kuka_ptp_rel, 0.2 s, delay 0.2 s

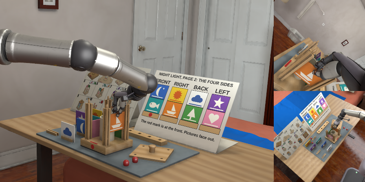R joints 88 64 65 58 -16 -71 -104, 507 -324 154, 7 31 -95, 28 91 32, 0, tips 12 32 105, 20 44 106, 5 46 105, -8 36 48. Torso joints 823. Base. Camera -650 -1150 526, 83 53 -20, 54 -84 4

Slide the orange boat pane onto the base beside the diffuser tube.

PTP_REL {A1 -2.13, A2 -1.81, A3 -0.03, A4 -2.90, A5 1.42, A6 -0.67, A7 -1.68}
GRIP(0.3)
